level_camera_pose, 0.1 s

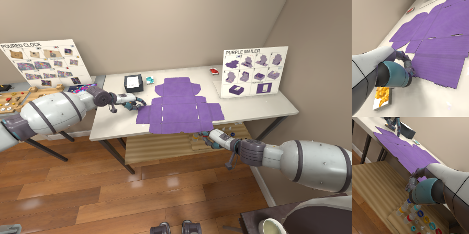R 191 674 323, -10 98 17, -49 -20 85, 0, tips 44 96 117, 40 136 150, 7 50 81. L -270 655 552, 5 100 6, -63 8 -77, 0, tips 45 -96 117, 40 -137 149, 8 -50 80. Base. Head -4 53. Camera 1510, 0 80 60, 100 0 0
R548668331490598517451480585000t500500500i500500500m500500500 L432664388505600506437508423000t500500500i500500500m500500500 B500500500 E500500

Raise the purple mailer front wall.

R549668331i500499500 L431665384504600505437507423000i500504502
